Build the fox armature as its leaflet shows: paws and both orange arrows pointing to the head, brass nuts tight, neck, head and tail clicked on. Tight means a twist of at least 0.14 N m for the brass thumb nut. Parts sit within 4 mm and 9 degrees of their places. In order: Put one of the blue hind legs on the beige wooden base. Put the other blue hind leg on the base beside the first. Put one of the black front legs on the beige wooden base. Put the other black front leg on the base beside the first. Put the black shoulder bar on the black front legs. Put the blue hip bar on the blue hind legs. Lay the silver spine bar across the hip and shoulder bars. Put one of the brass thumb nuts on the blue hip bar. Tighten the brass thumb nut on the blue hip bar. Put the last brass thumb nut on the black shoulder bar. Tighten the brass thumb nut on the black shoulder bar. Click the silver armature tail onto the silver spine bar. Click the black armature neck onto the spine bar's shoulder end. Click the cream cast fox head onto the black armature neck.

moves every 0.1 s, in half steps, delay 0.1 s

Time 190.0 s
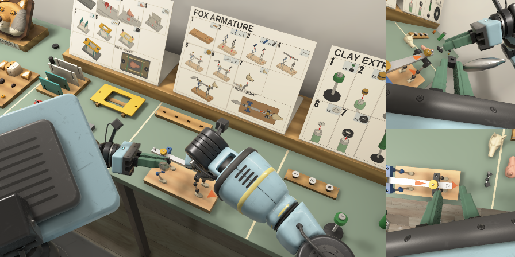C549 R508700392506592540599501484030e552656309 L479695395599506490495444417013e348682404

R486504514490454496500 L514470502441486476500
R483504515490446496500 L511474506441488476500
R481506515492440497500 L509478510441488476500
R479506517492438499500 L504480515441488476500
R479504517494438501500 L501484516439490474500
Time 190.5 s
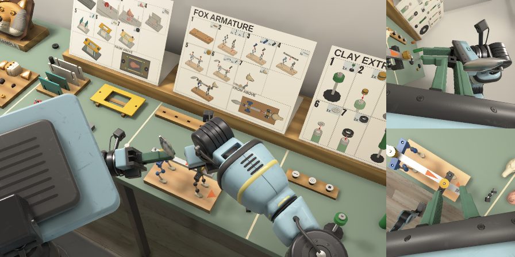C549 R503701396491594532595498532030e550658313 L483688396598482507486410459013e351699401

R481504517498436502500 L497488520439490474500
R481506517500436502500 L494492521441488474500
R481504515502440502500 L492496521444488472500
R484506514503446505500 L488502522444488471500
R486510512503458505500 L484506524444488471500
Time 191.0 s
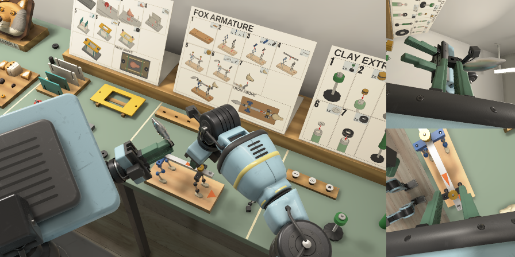C549 R498703400474594520561500579030e545663320 L482686401590468531463408511013e356717392

R487518508502476502500 L482510525444488469500
R491516505500490500500 L478516525445486467500
R498508502500496500500 L474522524445484467500e527560436
L470526521447484465500e525554433
L468530519449484465500
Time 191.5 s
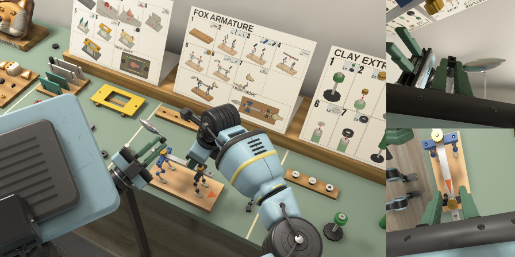C549 R496706402469594516547500588030e543666323 L476690407573467560435440547013e363735376

L465536518451482464500
L459540514454478462500
L460538510459478467500e527534423
L468530507468484474500e519522446
L479520505479490482500e514514464
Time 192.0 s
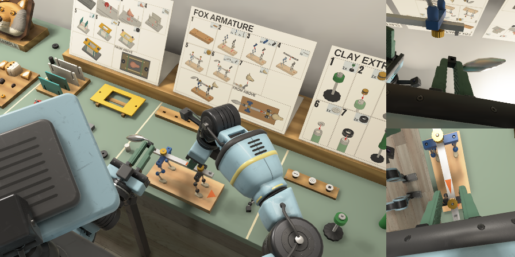C549 R496705402469594516547500588030e543666323 L466699411551478583414487550013e370748355

L489512502487494490500e510508477
L496506501495496495500e506502491
L498502500
hold
hold
hold
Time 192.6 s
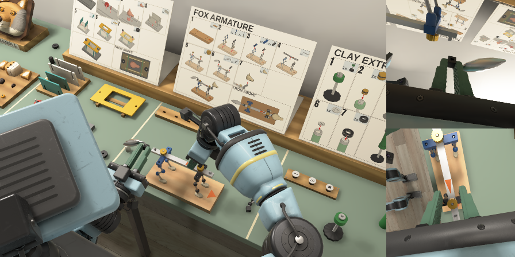C549 R496706402469594516547500588030e543666323 L464702411546482587411498546013e372750349

R491514503 L511504508
R485526506 L519510517500502502500
R485532506 L521512520
R487530504 L519512519500502502500
R491524503 L516508515
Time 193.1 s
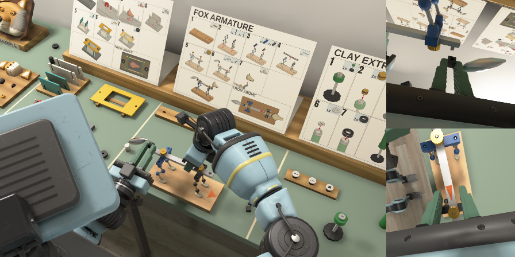C549 R493711403469594516547500588030e542668324 L468704415547482587412497547013e374749351

R495516503 L511504508
L504502503
hold
R500500500
hold
R500500500500500500470
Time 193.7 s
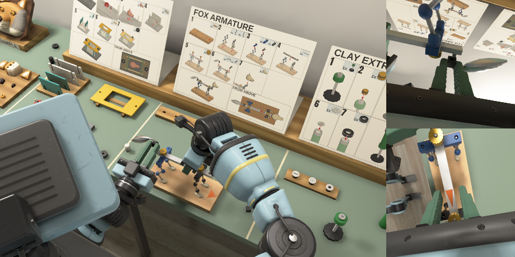C549 R492714403469594516547500588030e541670325 L470704416547483586412497548013e376749352

hold
hold
hold
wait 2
L498502500
L496504497
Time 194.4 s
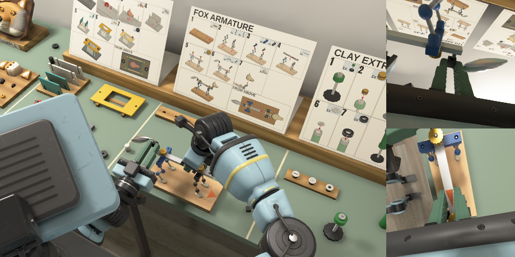C549 R492714403469594516547500588013e541670325 L470705416547483586412497548013e376749352

hold
L498502500
L500504500
L500506500
L500508500
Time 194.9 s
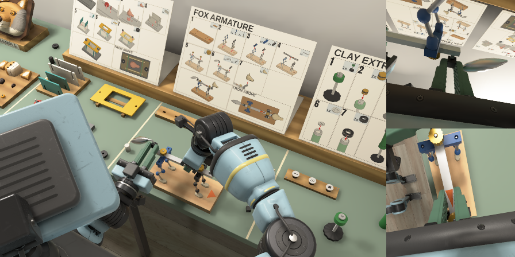C549 R492714403469594516547500588013e541670325 L469706416547483586412497548013e375749351

L500508500
L500508500500500502500
L500508500
hold
hold
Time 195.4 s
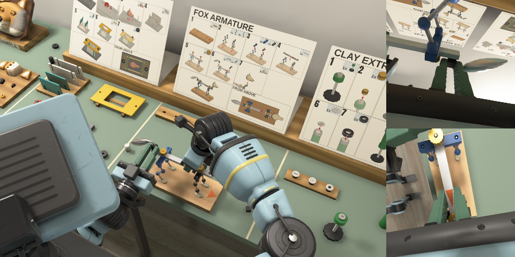C549 R492714403469594516547500588013e541670325 L469707416548483586412496548013e374749350

L500510500
L500518500
L500524502
L500528502
L500528502
L500522502
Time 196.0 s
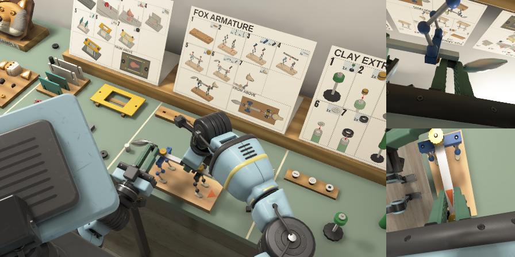C549 R492714403470594516547500588013e541670325 L469708415548480586412496548014e374750349

L500508502e499498508
L500498502
L502492502
L500486502
hold
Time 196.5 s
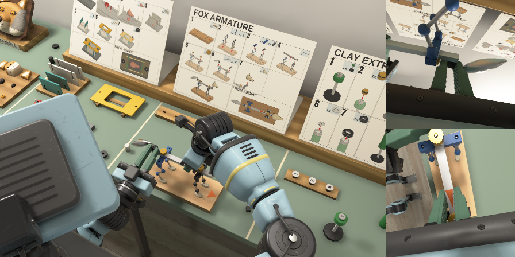C549 R492714403469594516547501588013e541670325 L469709416548483586412496548013e374749350

hold
L500494502
hold
hold
L500502500
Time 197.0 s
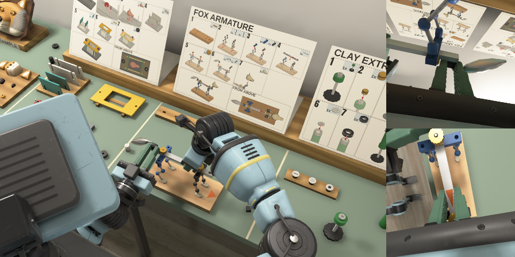C549 R492713403468593517547500588013e541670324 L469707416548483586412495548013e374749351

L500506500
L500506500
hold
hold
R500502500500498498517 L500500502500500500510
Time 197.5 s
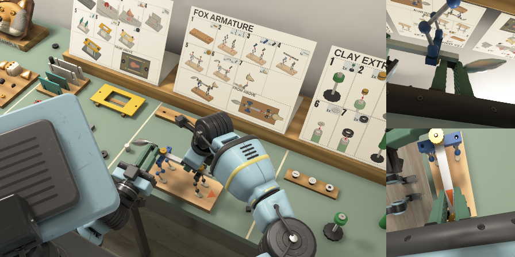C549 R492714403469593517547500588013e541670325 L469708416548483586412496548013e374749350

L500500502500500500505
hold
L500502498
hold
hold
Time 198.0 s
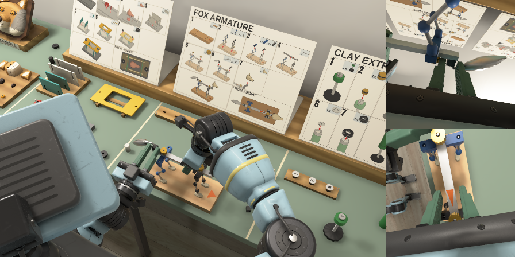C549 R492714403469594516546500589030e541670325 L469708416548483586412496548018e374749350

hold
R507482497500500500496e505484495 L494502489
R513462492500502500500 L485504477500500502500
R520448489498506500500 L481500470502498512500
R531450487496514499500 L478492472506498527500
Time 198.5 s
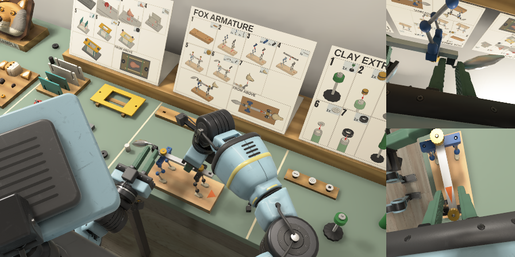C549 R493710403469594517547500588026e542667324 L467709413548483586412496548018e372750349

R550468478490534496500 L484484487509496544500e481486539
R570492471487552494500 L491476505513496557500
R580508467487560492500 L494470513514500563500
R580520467489560492500 L494470513514502565500
R574540468491558494500 L494470511514504565500e505456580
